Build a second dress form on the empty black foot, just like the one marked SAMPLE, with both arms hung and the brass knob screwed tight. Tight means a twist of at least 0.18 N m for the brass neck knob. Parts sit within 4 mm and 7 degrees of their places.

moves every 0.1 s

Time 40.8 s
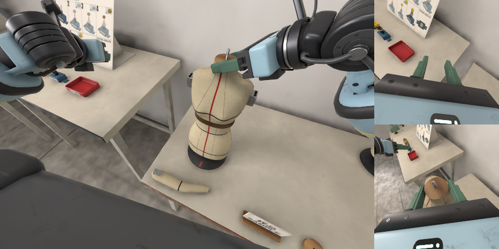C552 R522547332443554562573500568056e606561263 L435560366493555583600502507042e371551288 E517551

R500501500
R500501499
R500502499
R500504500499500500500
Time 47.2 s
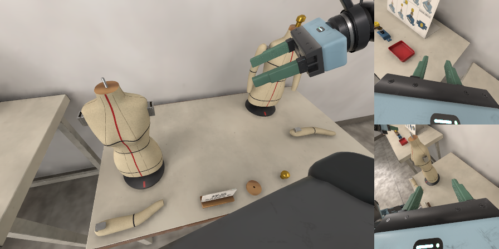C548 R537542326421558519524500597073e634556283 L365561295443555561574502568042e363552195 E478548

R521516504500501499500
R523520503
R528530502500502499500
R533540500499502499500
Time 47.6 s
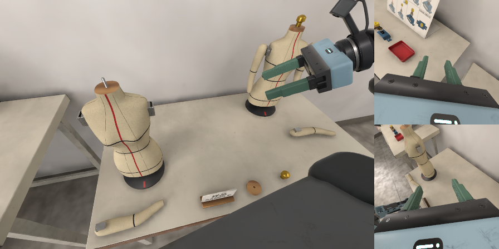C548 R550553327422558521526500597073e631573278 L365561295443555561574502568042e363552195 E478548

R533545498499502499500
R529546496499502498500
R524548491500502498500 L500500500
R519549488500502498500
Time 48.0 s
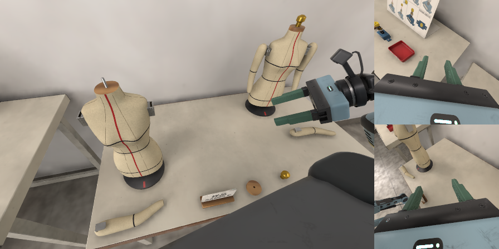C548 R561573324423560523528500596073e625593263 L365561295443555561574502568042e363552195 E478548

R516551486
R514551484499501499500
R513551483499502499500
R511550482
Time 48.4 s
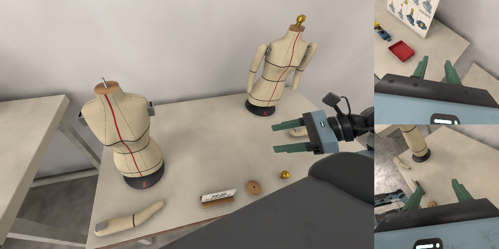C548 R567592318424560524530501595073e618605243 L365561295443555561574502568042e363552195 E478548

R508549481500501499500
R505550479500502499500
R504550478499502498500e476509456
R503549478
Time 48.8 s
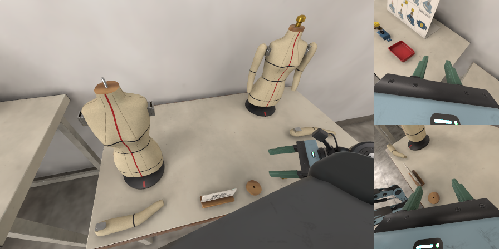C548 R569617308425562525533501595073e609610224 L365561295443555561574502568042e363552195 E478548

R503549478500501499500
R502547479500502499500
R500540483
R498532489e485502486
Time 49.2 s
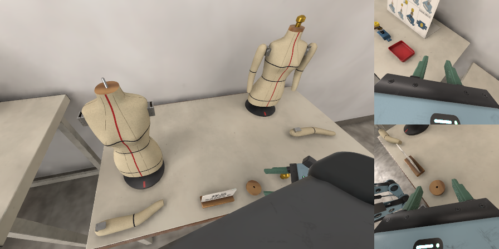C548 R570635299426562526534500594073e600611210 L365561295443555561574502568042e363552195 E478548

R495522497
R493513502
hold
R499501500
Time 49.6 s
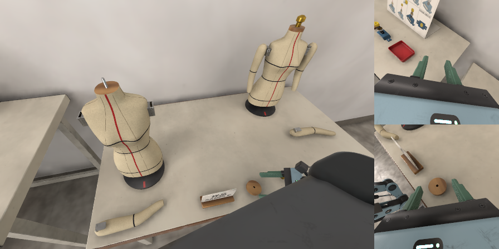C548 R568640299426562526534500594073e596612209 L365561295443555561574502568042e363552195 E478548

hold
hold
R496504501
R492509503500501500500
R490513503
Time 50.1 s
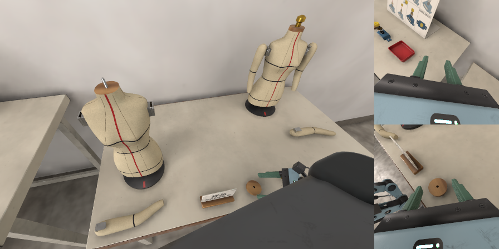C548 R566642300427562527534500594073e595612209 L365561295443555561574502568042e363552195 E478548

R491515503
R494513502
R496508502
R498504501
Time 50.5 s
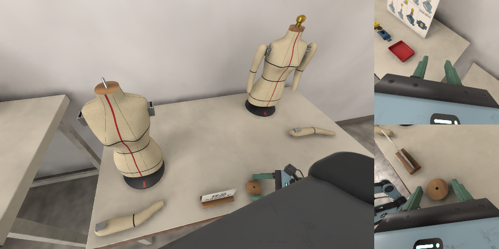C548 R563647301427562527535500594073e593614209 L365561295443555561574502568042e363552195 E478548

hold
hold
R501500500499500500460
R500500500499500500460
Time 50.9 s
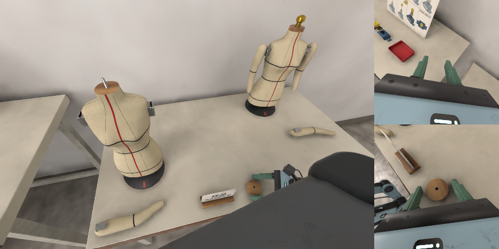C548 R563648301427563527535501594071e593614210 L365561295443555561574502568042e363552195 E478548

R500500500500500500460
R500500500501500500460
R500500500500500500490
R500500500500500500490
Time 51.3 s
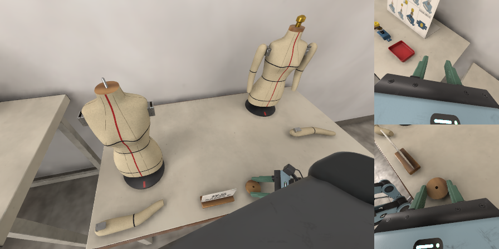C548 R563648301427563527535501594049e593614210 L365561295443555561574502568042e363552195 E478548

R500500500500500500490
hold
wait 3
R502493499
R503485499
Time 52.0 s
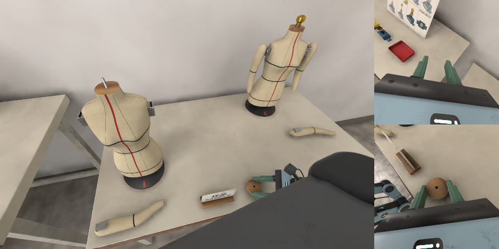C548 R563647301427562527535501594049e594613209 L365561295443555561574502568042e363552195 E478548

R499477501500499500500e504500503
R492470504500498501500e504502509
R481464510500496500500e507504520
R470461514500494500500e508507531
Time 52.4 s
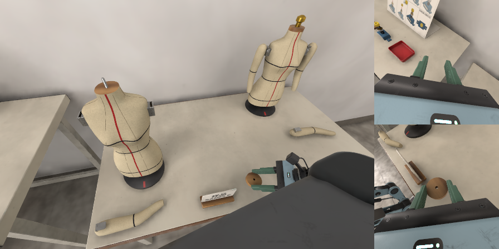C548 R558632304426563524531501595049e596614213 L365561295443555561574502568042e363552195 E478548

R465459516500493500500e507509540
R465459517500493501500e505508546
R465459517500493501500e503506552
R465460516500493500500e500504556
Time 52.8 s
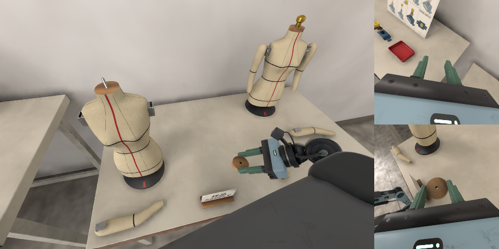C548 R543615311424563516521501598049e599617233 L365561295443555561574502568042e363552195 E478548

R465459516500494500500e496502559
R465459517500494500500e492498562
R465458516501494500500e498489564
R465458516501494501500e502481564
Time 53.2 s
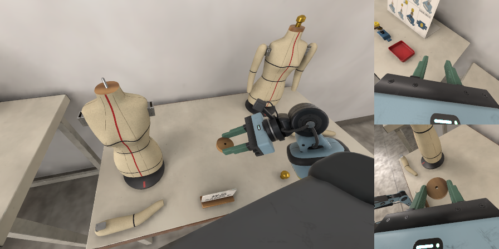C548 R528597318423563510512500599049e597615260 L365561295443555561574502568042e363552195 E478548

R466459515500494501500e493480561
R465459514500494501500e488476560
R464459513500494501500e487471557
R464459513500495500500e478471553
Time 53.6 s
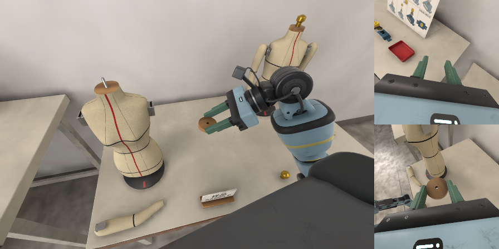C548 R513580324423563502504501600049e594605286 L365561295443555561574502568042e363552195 E478548

R464459511500495501500e467473547
R462459509500495501500e469469543
R461460507500495500500e473464539
R460460506500495500500
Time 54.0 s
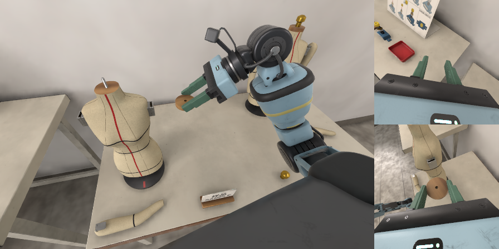C548 R497562328423563496496501600049e581591305 L365561295443555561574502568042e363553195 E478548

R458463503500495501500
R457465500501495501500
R456466496501496501500
R454468493500496500500
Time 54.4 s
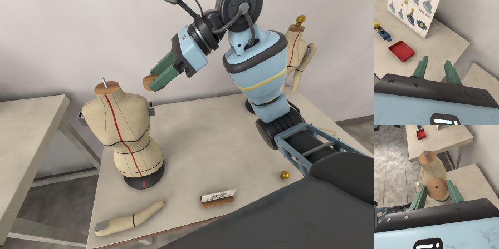C548 R478548328423563491489501599049e564577316 L365561295443555561574502568042e363552195 E478548

R453470489500495500500
R453473487500496501500e456474504
R459479487500497501500e462480500
R467485489500497501500e471484498
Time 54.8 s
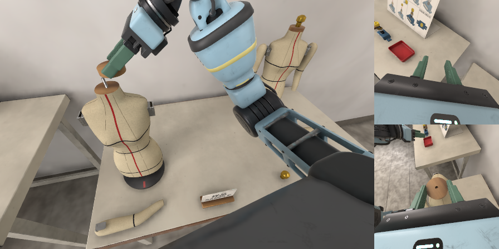C548 R459537323424563486483501599049e546566318 L365561295443555561574502568042e363552195 E478548

R479496493
R490506497
R497508499500500500500
R499503500
